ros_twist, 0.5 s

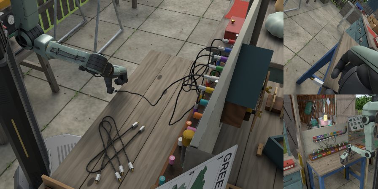R 363 -100 24, 6 -4 -100, 69 72 1, 16, tips 22 32 129, 23 81 130, 8 52 89, -14 48 79. Base. Camera 163 -1175 980, 21 70 -68, 96 -29 0

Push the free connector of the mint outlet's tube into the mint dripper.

twist: {linear: {x: 0.009, y: 0.007, z: -0.055}, angular: {x: -0.02, y: -0.01, z: 0.00}}
gripper: {position: 0.007}
thumb: {thumb_x: 0.000, thumb_y: 0.004, thumb_z: 0.000}
index: {index_x: 0.001, index_y: -0.012, index_z: 0.000}
middle: {middle_x: 0.000, middle_y: 0.000, middle_z: 0.000}
ring: {ring_x: 0.000, ring_y: 0.000, ring_z: 0.000}
cmd_vel: {linear: {x: 0.000, y: 0.000}, angular: {z: 0.000}}
